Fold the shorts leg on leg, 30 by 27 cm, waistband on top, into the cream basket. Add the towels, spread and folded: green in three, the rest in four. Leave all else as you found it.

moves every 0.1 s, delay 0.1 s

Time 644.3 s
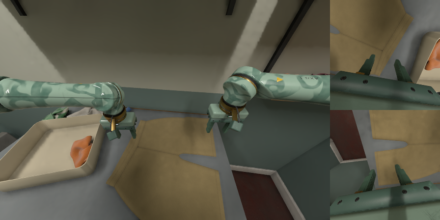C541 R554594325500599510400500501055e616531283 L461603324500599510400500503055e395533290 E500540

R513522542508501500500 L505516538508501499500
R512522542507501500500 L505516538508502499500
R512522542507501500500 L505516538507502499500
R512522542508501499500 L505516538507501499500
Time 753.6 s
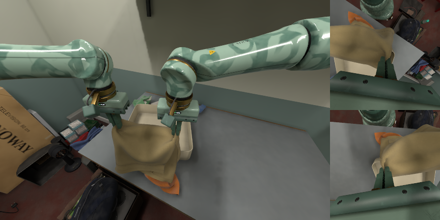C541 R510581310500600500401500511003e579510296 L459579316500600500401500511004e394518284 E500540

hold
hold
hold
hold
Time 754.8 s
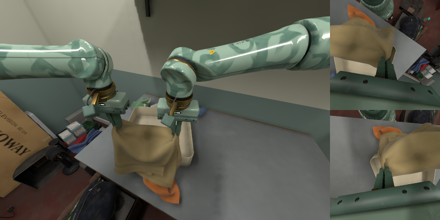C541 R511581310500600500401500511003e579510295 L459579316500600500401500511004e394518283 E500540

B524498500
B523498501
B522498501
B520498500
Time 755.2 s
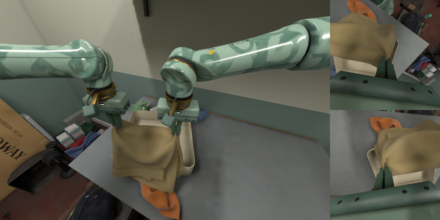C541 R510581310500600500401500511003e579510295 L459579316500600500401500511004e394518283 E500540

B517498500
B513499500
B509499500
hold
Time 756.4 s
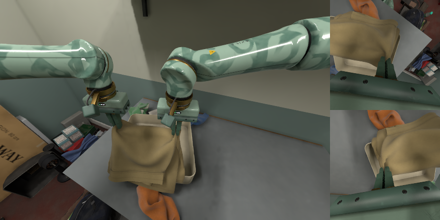C541 R510581311500600500401500511003e579510296 L459579316500600500401500511004e394518284 E500540

R501505512 L501507512
R501506514502500500500 L501509515502500500500
R501507515 L501509515
R501508514502500500500 L500509515502499500500
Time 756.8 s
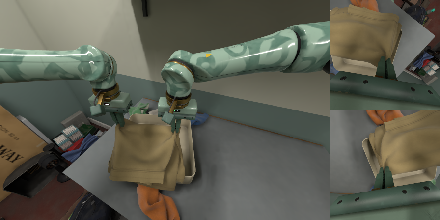C541 R511584315500600501401500511003e579512297 L460582321500600501401500511004e395520286 E500540

R501508514503500499500 L500510514503499500500
R501508514 L500511514
R501509514502500500500 L501510514502500500500
R500510514 L501511513502500500500
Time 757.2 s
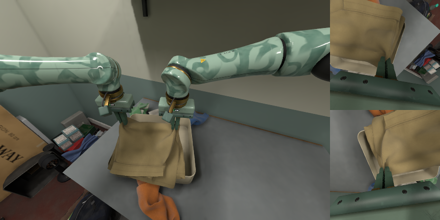C541 R511588322501600504401500511003e577514298 L460587328500600504401500511004e397524289 E500540

R500510513502499500500 L500511513502500500500
R501510512 L500511513
R501510512502500500500 L500511512502500500500
R501511513 L501512512
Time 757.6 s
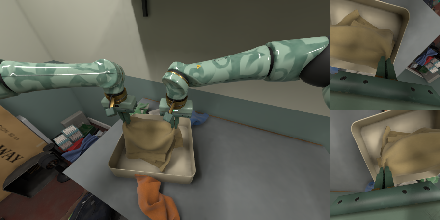C541 R511593328501600506401500510003e576518300 L460593334500600506401500511004e399527291 E500540

R501512512502500500500 L501513511502500500500
R500512510 L500512511
R500509508 L500510508
R501505505501500500500 L500506505501500499500
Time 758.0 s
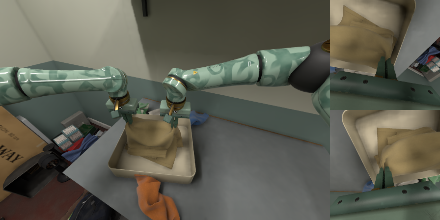C541 R511598333501600508401500511003e574521302 L460598339500600508401500511004e401531293 E500540

R501502502 L500502502
L500499500501499500500
L500499499
hold
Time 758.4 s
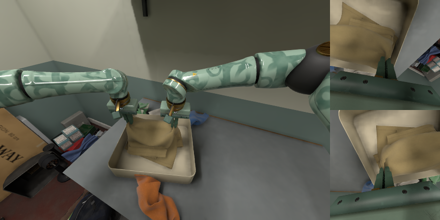C541 R511600335501600509401500511003e574522302 L460599340501600509401500511004e401533294 E500540

hold
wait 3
R500492498 L500491498
R499484496 L500483497499500500500
R499476494 L500475494
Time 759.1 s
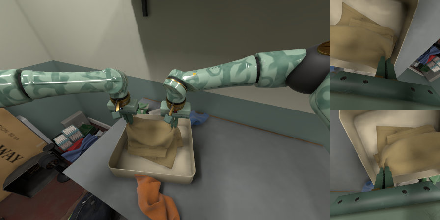C541 R511598334500600509401500511003e574522302 L460598340501600509401500511004e401532293 E500540

R500472492499500499500 L499470492
R499470489 L499469490499500501500
R498471488499500500500 L499470489
R499472488 L499471488499500500500
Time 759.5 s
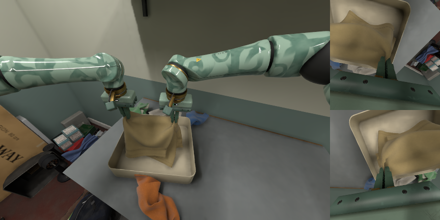C541 R511587331501600508401500511003e575515299 L460587337501600508401500511004e400525291 E500540

R500473487499500500500 L499471487
R499474485500500500500 L499472486
R499475485501500499500 L499473484501500500500
R499476483502500499500 L499475483
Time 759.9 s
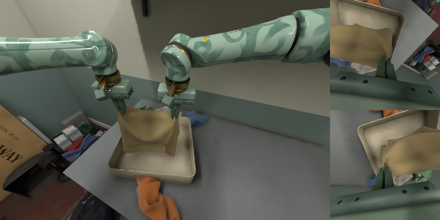C541 R510576326501600508401500511003e576508296 L459574332501600508401500511004e398518287 E500540

R498476481 L498475481501500500500
R498477479502500500500 L499476479502500500500
R498478478 L499476478
R498479476502500500500 L498477476502500500500
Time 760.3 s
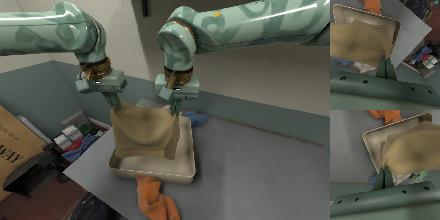C541 R510565318501599511401500511003e578502291 L459564324501599511401500511004e395512281 E500540

R499480476 L498479476
R499485480501500499500 L499484480501500500500
R499490486 L500489487
R499495493 L500495494
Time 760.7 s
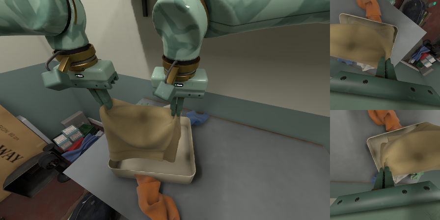C541 R509557309502599514401500511003e579496287 L458555314502599514401500511004e392507275 E500540

hold
hold
L500499499
hold
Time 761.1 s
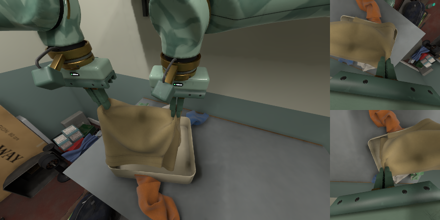C541 R509556307502599513401501511003e578495286 L458554313502599513401500511004e392506274 E500540

hold
hold
B495500500
B482502500
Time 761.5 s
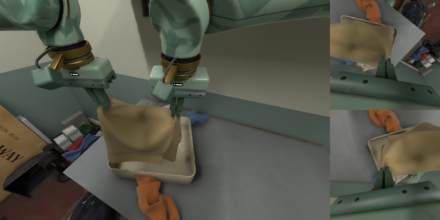C541 R509556307502599513401501511003e578495286 L458554313502599513401500511004e392506274 E500540

R500498497501500500500 B467503500
B457504500
B453504500
B458504500
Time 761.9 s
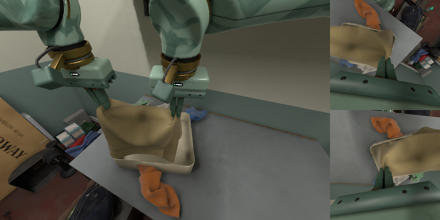C541 R509556307502599514401500511003e578495286 L458554313502599513401500511004e392506274 E500540

R501501502 B469503500
B485501500
hold
hold
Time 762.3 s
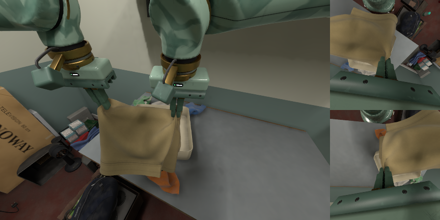C540 R509556307502599514401501511003e579496287 L458554313502599514401500511004e392506275 E500540

hold
hold
hold
hold
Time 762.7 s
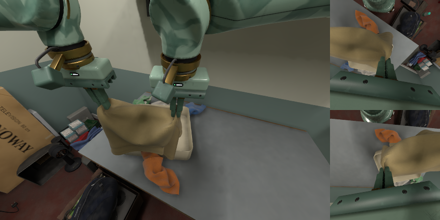C541 R509556307502599514401500511003e579495286 L458554313502599513401500511004e392506274 E500540

hold
hold
hold
hold
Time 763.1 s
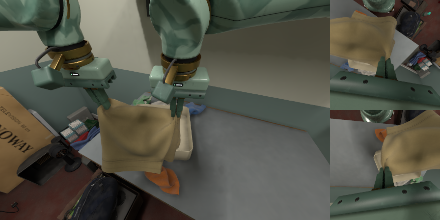C541 R509556307502599514401500511003e578495286 L458554313502599513401500511004e392506274 E500540

hold
R500500496498500500500 L500500495498500500500
R500500491496500500500 L500500490497500501500
R500500486495500501500 L500500487495500501500
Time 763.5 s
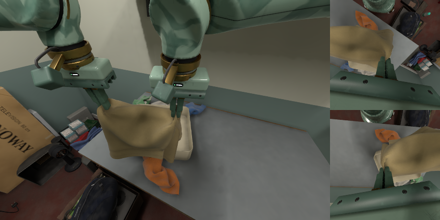C541 R509557306502599513401501511003e578496286 L458554312502599512401500511004e392506274 E500540

R500501484493500501500 L500500484493500501500
R500503485492500501500 L499501484493500501500
R500504486493500501500 L499503486493500501500
R500504488493500501500 L500504489493500501500
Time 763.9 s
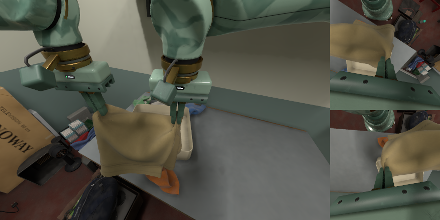C541 R509557301501600505401500511003e579497287 L458554307501600505401500511004e392504273 E500540

R500505490492500501500 L500504490493500501500
R500508492493500501500 L500506492493500501500
R500511493494500501500 L500509494493500501500
R499515495494500501500 L500514495493499501500
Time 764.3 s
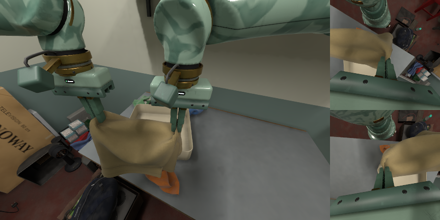C541 R509560296499600493401500511003e580501290 L458557302499600493401500511004e393505274 E500540

R500519496493500501500 L500519495494499501500
R500521496494500501500 L499522496494500501500
R500521497495500501500 L499521497495500500500
R500519499496500500500 L500519499496500500500
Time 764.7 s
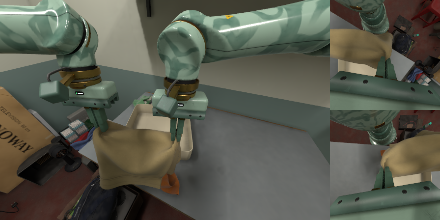C541 R509568294498599483401500511003e581507294 L458565300498599483401499511004e393508277 E500540

R500517501 L500517502
R501515505 L501517505
R502515508 L501517507
R502515510 L501516510
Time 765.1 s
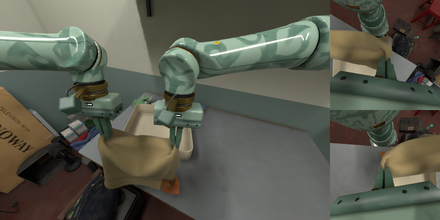C541 R509576295498598479401500511003e581512296 L458572300498598479401500511004e394513281 E500540

R502514511 L501515512
R502514511 L502515511
R501514511 L502515511501500500500
R501513512502500500500 L501515511502500500500
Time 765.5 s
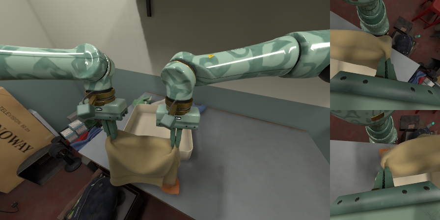C541 R510583300498598479401500511003e580516298 L458581306498598479401500511004e395517285 E500540

R502513512503500500500 L501515511503499500500
R502513511503500500500 L501515511503500500500
R501513512503500499500 L501514512503500499500
R501513512503499499500 L501514513503500499500
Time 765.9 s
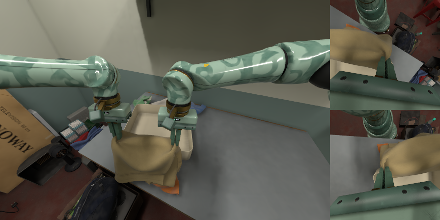C541 R510589305498598482401500511003e580519300 L459588311497598482401499511004e396521288 E500540

R501512512503499500500 L501513513503500500500
R501509510502500500500 L501510509
R501506506 L501506506
R500503502501500500500 L500503503501500500500
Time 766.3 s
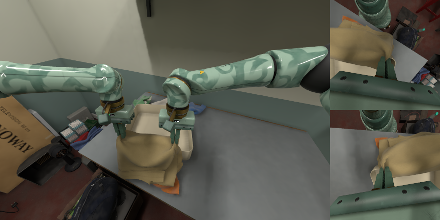C541 R510595310499599485401500511003e578521301 L459594316498599485401500511004e397525290 E500540

hold
hold
R501499500
L500499499
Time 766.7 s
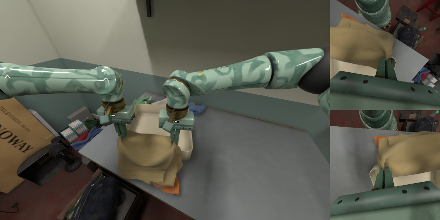C541 R510596311499599486401500511003e578522301 L459595317498599486401500511004e398526290 E500540

hold
R500499499 B502500500
B506499500
B511499500
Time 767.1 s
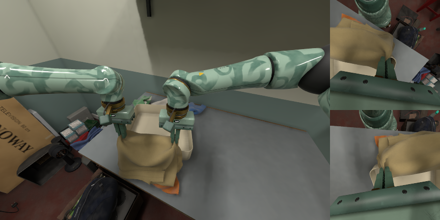C541 R510596311499599486401500511003e578522301 L459595317498599486401500511004e398526290 E500540

B515499500
B518498500
B520498500
B522498500
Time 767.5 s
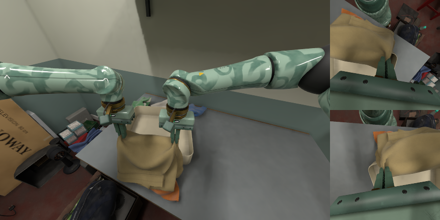C541 R511596311499599486401500511003e579522301 L459595317498599486401500511004e398526290 E500540

B523498500
B523498500
B522498500
B521498500
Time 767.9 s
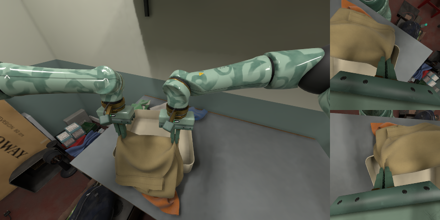C541 R510596311499599486401500511003e578522301 L459595317498599486401500511004e398526290 E500540

B518499500
B515499500
B511499500
B507499500
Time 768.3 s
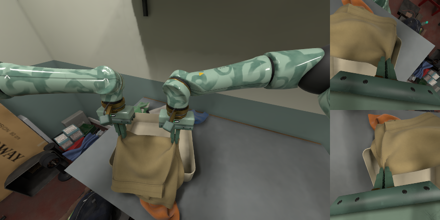C541 R510596311499599486401500511003e578522301 L459595317498599486401500511004e398526290 E500540

hold
hold
hold
hold
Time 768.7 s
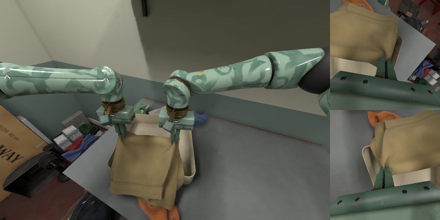C541 R510596311498599486401500511003e578522301 L459595317498599486401500511004e398526290 E500540

hold
hold
hold
R500503501 L500503501
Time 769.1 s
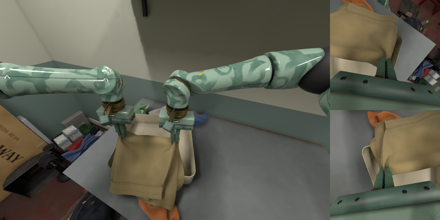C541 R510596311499599486401500511003e578522301 L459595317498599486401500511004e398526290 E500540

R500507504501500500500 L500507504501500500500
R501510507 L500511507
R501512508501500500500 L500513508501500500500
R501513509502500500500 L501513509502499500500
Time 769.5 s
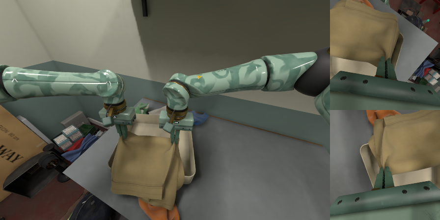C541 R511599313499599487401500511003e578523302 L459598319498599487401500511004e398528291 E500540

R500512510 L501513510
R500512510502500500500 L500512510
R501512511 L500512510501500499500
R501511511502500499500 L500512511502500500500
